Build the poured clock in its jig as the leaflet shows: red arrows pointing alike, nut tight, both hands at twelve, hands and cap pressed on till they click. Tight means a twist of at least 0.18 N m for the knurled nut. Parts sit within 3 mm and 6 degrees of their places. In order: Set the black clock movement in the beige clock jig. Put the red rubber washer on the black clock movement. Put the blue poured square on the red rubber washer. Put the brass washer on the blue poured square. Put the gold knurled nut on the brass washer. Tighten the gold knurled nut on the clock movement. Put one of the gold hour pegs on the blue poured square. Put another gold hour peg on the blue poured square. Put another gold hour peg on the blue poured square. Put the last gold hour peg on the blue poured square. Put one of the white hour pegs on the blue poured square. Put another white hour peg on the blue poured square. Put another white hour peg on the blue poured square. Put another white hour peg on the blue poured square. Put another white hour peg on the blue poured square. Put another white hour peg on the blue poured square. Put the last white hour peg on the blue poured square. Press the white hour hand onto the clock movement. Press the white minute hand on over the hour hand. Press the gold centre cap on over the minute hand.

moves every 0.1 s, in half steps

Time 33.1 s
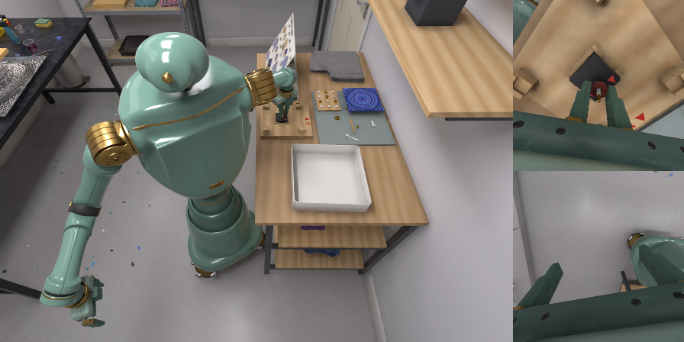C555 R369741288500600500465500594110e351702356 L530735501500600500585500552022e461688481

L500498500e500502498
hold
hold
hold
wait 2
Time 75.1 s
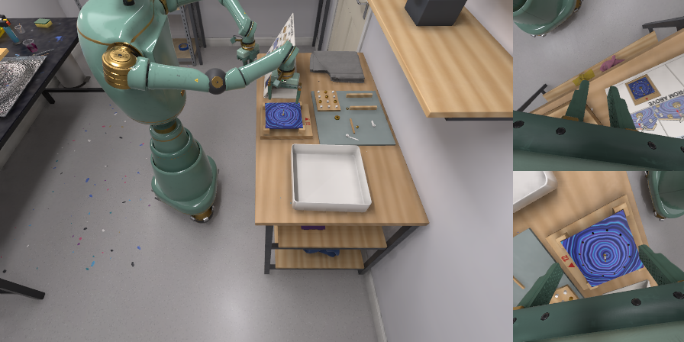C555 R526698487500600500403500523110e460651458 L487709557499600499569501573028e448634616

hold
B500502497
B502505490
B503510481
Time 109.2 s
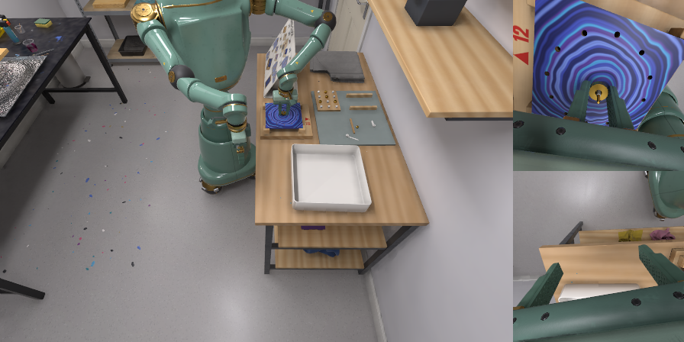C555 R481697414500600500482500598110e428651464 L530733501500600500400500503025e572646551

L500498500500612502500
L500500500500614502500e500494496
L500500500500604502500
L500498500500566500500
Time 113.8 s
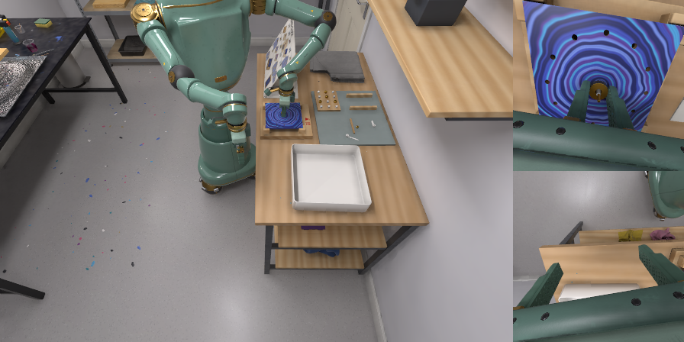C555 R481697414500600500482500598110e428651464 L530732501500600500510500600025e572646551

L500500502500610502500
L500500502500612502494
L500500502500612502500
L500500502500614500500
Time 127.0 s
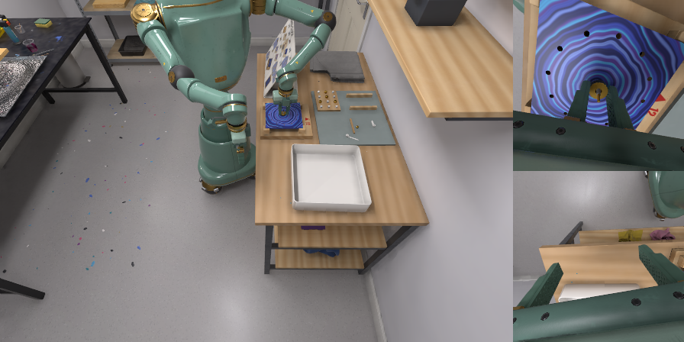C555 R481697414500600500482500598110e428651464 L530732501500600500600500501025e572646551

L500500502500600502500
L500500500500600500500e500494496
L500500502500598500500
L500500502500600502500
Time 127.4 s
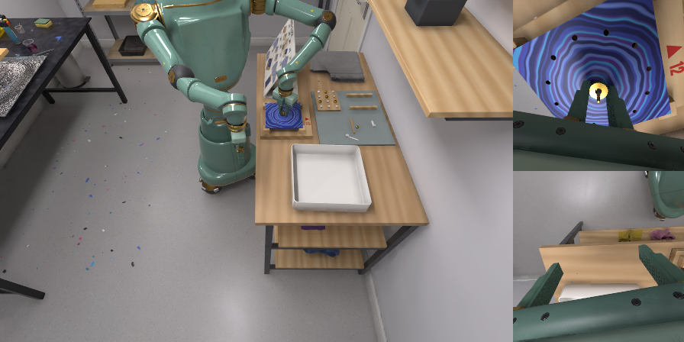C555 R481697414500600500482500598110e428651464 L530732501500600500575500434025e572645551

L500500502500600502500
L500500502500600500500
L500500502500598500500
L500500502500598500500
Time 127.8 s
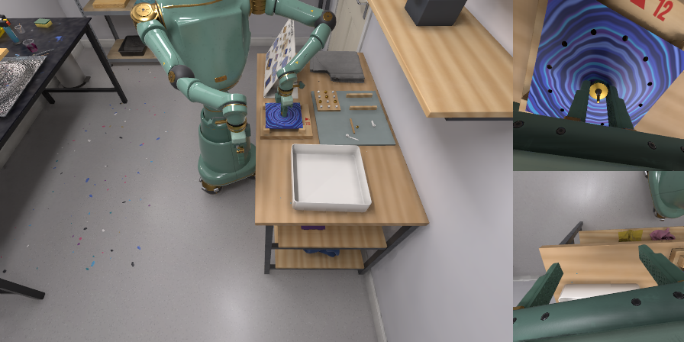C555 R481697414500600500482500598110e428651464 L530732501500600500512500401025e572646551

L500500502500600502500
L500500502500598502500
L500500502500584500500
L500500502500568500500e500494494
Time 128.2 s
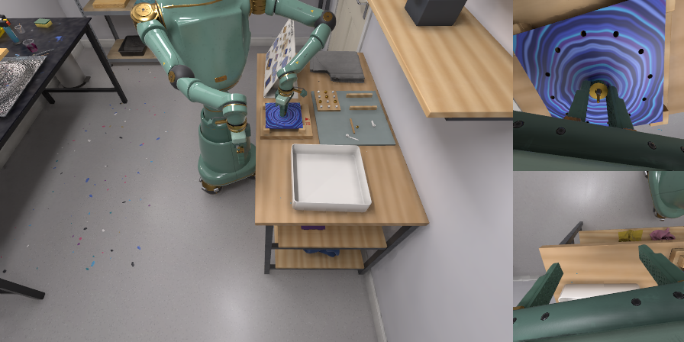C555 R481697414500600500482500598110e428651464 L530732501500600500449500414025e572646552

L500500502500558500500
L500500502500556500500
L500500502500556500500
L500500502500554500500
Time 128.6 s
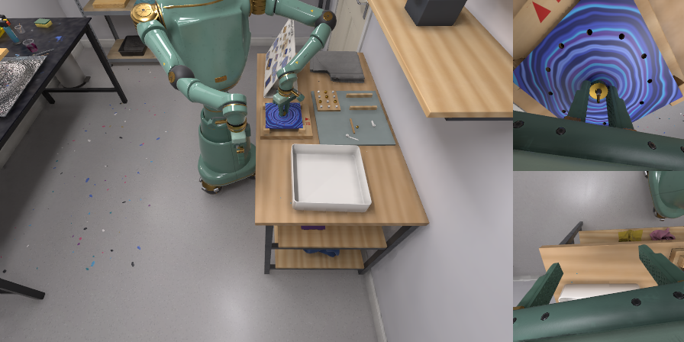C555 R481697414500600500482500598110e428651464 L530732501500600500419500442025e572645551

L500500502500542500500
L500500502500528500500
L500500502500522500500
L500500500500520500500
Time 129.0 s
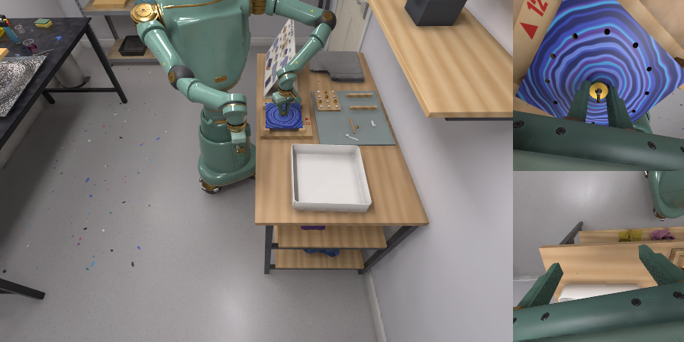C555 R481697414500600500482500598110e428651464 L530732501500600500408500460025e572645551

L500500500500500500500
hold
hold
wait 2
L500500502500502500500
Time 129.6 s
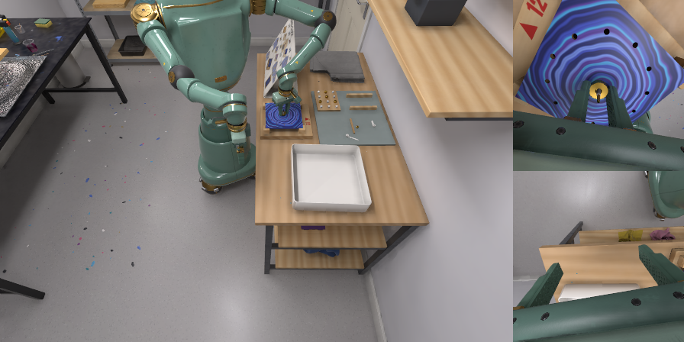C555 R481697414500600500482500598110e428651464 L530732501500600500409500459025e572646551

L500500502500524500500
L500500502500544500500
L500500500500536500500
L500498500500516500500
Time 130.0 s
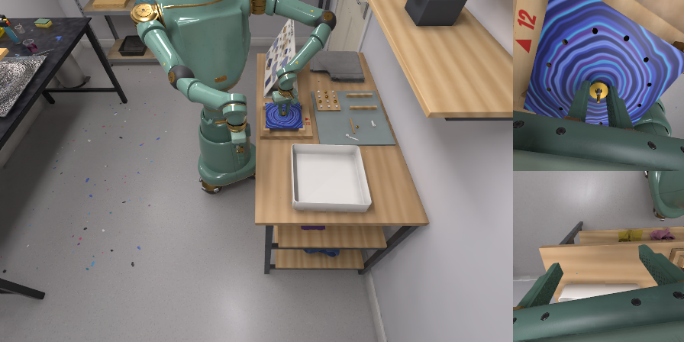C555 R481697414500600500482500598110e428651464 L530732501500600500402500478025e572646551

hold
hold
R484506499500486500500 L500498500500502500515
R468514495500470500500 L500496500500502500510
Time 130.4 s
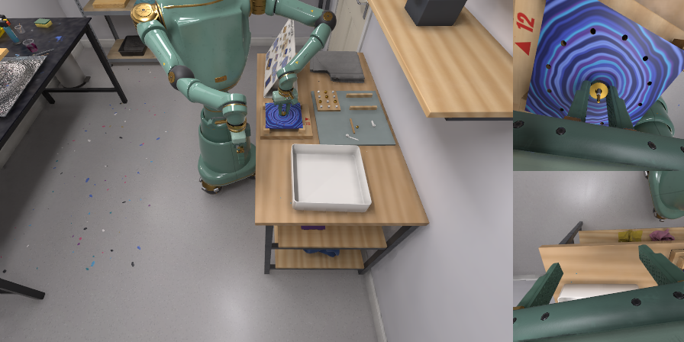C555 R481697414500600500481500598110e427652463 L530732501500600500402500479025e572646551

R456522492500454500500 L500484500
R452524490500442500500 L500468502
R450526490500438500500 L506452504
R450526490500440502500 L514444509
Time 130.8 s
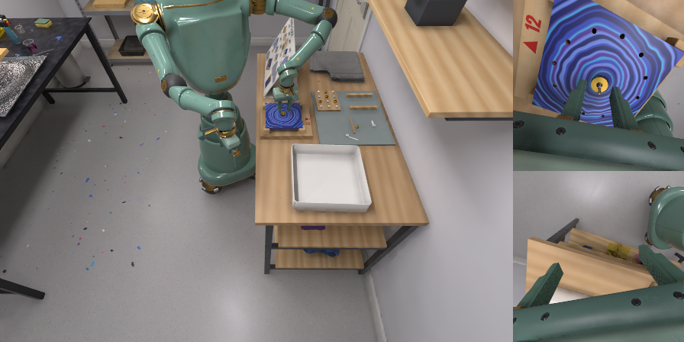C555 R470703412500600500443500582110e418660462 L531726501500600500402500480035e573642553

R456522492500452502500 L531462527
R466514495500466500500 L544492542
R482508499500484500500 L542520543
R494502500 L531534535
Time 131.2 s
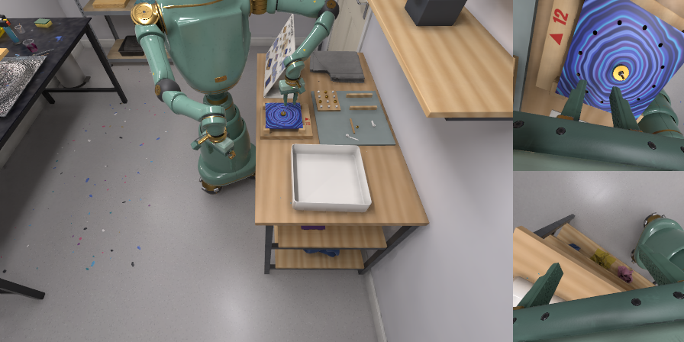C555 R463706411500600500423500564110e412664461 L538723508500600500402500480035e576640564

R498500500500500500500 L521534527
L515526519
L508514512
hold
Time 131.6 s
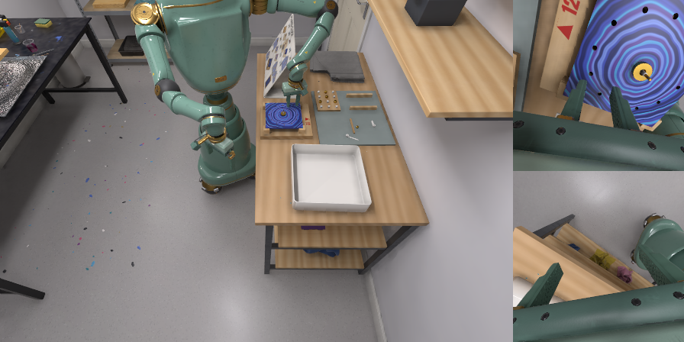C555 R463707411500600500423500564110e412664461 L542729512500600500402500480035e576642568

hold
hold
R500494500 L498494500
R500480500e502478502 L498482500e498494508
R500464502e502456504 L500466500e495484514
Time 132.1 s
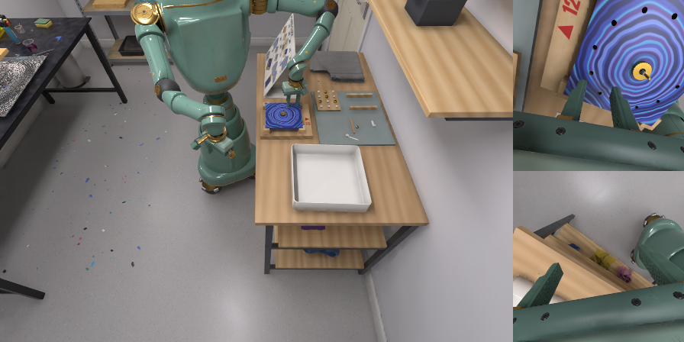C555 R463705410500600500423500564110e412662461 L542727512500600500402500480035e576641568

R500450502e504444506 L500452502e493474516
R498442502e506444506 L500444502498500498500e495472518
R498452502e506450508 L500452500e495472514
R500454500e506450508 L500454500e494470510
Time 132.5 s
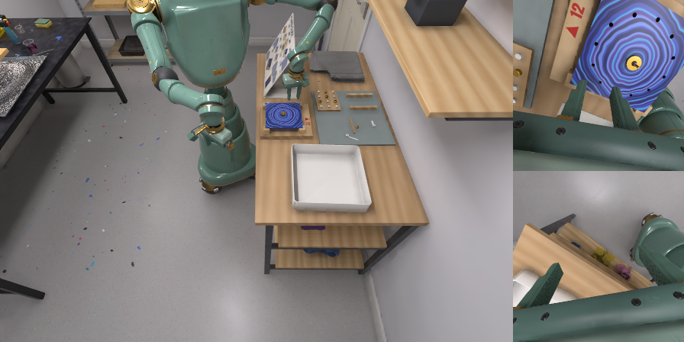C555 R463694411500600500423500564110e413651462 L542717513501600499402501480035e575636572

R500460500e506450508 L500460500e494472508
R500464500e506452508 L500464500e494474506
R500472500e508456510 L500472500e492478506
Re508474508 L500484502502500500500e494494506
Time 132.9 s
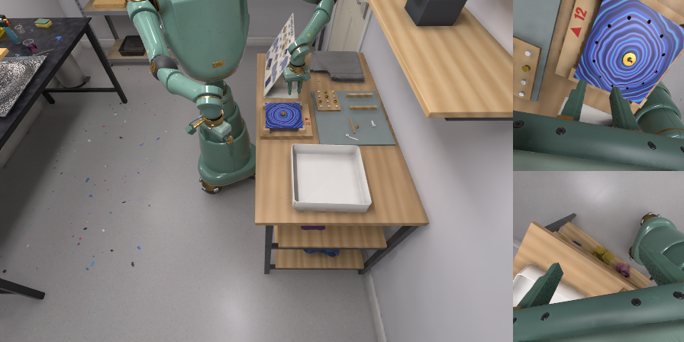C555 R463686410500600500423500564110e415640464 L542709512501600499402501480035e574630573

hold
L498500500
hold
hold
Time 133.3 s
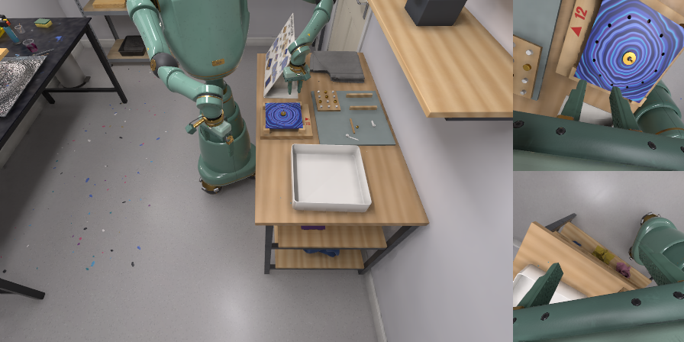C555 R463686410500600500423500564110e415640465 L542709512501600500402501480035e573630574

L512504512498492500500
L531514523498482500500
R500498502 L549526532500470500500
L563532536500456500500
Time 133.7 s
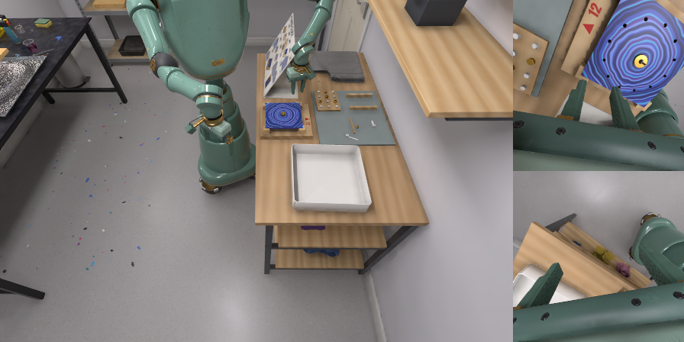C555 R463686410500600500423500564110e415640465 L546711515500600499404500472035e573629579

L577538539500442500500
L583540539500436500500
L583540539500434500500
L581540537500434500500
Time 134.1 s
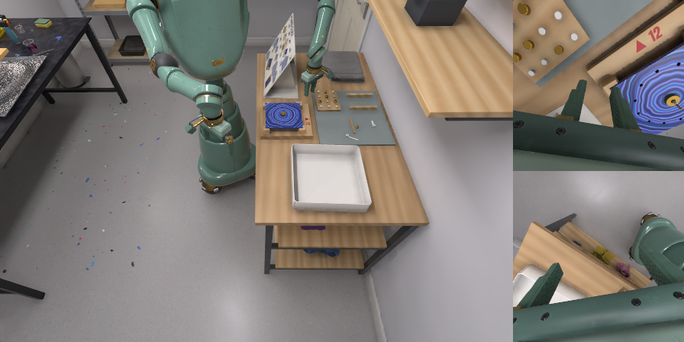C555 R463686411500600500423500564110e415640465 L565721524500600500429500430035e574628586

L573536535500440498500
L565534532500450498500
L553532528500462498500
L539530521500474500500
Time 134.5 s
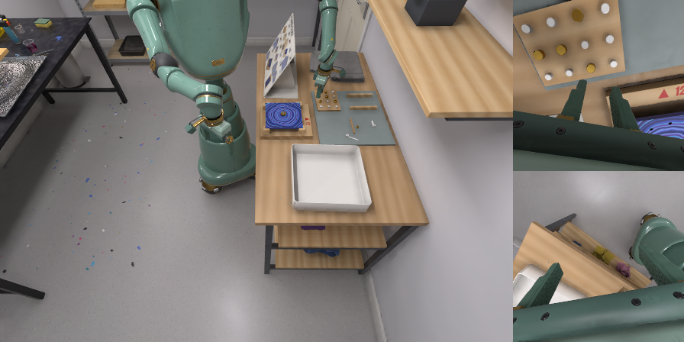C555 R463686411500600500423500564110e415640465 L579729531500600500460500408035e573629588

L522528513500484500500
L510522506500490500500
L502512504
L500504502
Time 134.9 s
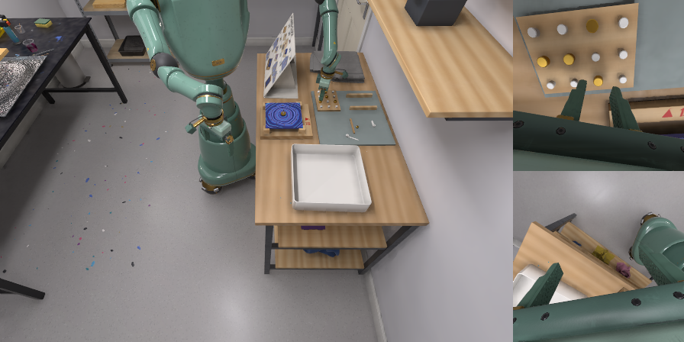C555 R463686411500600500423500564110e415640465 L582733533499600500468500405035e573631587

hold
hold
L498514500500500498496
L498528500
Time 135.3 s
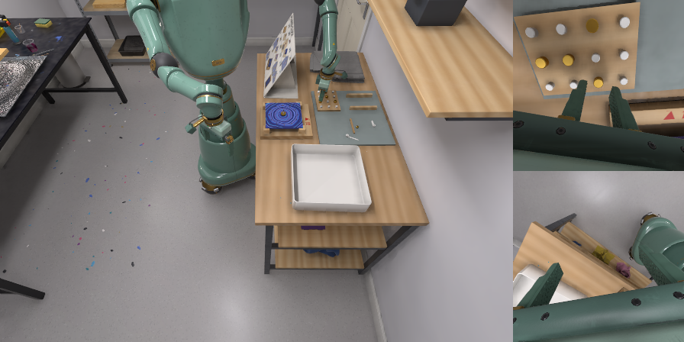C555 R463686411500600500423500564110e415640465 L582735533500600500468500405033e572632587

L498532500500500500500
L498528500
L498524502
L500518502
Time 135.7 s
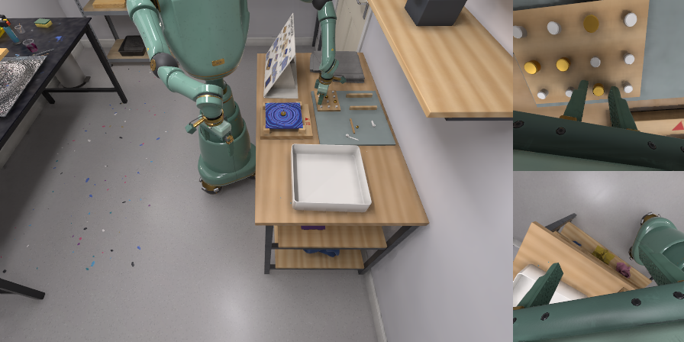C555 R463686411500600500423500564110e415640465 L582742533500600500468500405031e571636584

L500510500
hold
hold
hold
L498500500
